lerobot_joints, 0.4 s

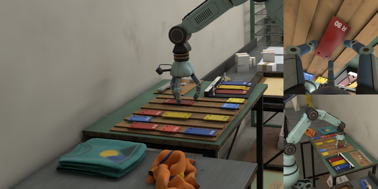R joints -3 22 91 -1 56 93, 507 26 33, -1 0 -100, 1 -100 0, 78, tips 0 -47 146, 40 23 147, -40 23 146. Torso joints 130. Base. Camera -177 1688 559, 45 -85 -27, -89 -45 -7
{"j1.pos": -2.9, "j2.pos": 21.6, "j3.pos": 90.9, "j4.pos": -0.7, "j5.pos": 56.0, "j6.pos": 92.6, "grip.pos": 55, "thumb_x.pos": 0.0, "thumb_y.pos": -47.4, "thumb_z.pos": 146.4, "index_x.pos": 40.4, "index_y.pos": 23.5, "index_z.pos": 146.5, "middle_x.pos": -40.2, "middle_y.pos": 23.4, "middle_z.pos": 146.2, "t1.pos": 129.9, "forward.pos": 0.0, "left.pos": 0.0, "turn_left.pos": 0.0}

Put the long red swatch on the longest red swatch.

{"j1.pos": -2.8, "j2.pos": 22.3, "j3.pos": 91.8, "j4.pos": -0.6, "j5.pos": 54.1, "j6.pos": 92.5, "grip.pos": 55, "thumb_x.pos": 0.0, "thumb_y.pos": -47.3, "thumb_z.pos": 146.4, "index_x.pos": 40.4, "index_y.pos": 24.3, "index_z.pos": 146.6, "middle_x.pos": -40.4, "middle_y.pos": 24.2, "middle_z.pos": 146.2, "t1.pos": 130.0, "forward.pos": -0.1, "left.pos": -0.2, "turn_left.pos": 0.0}
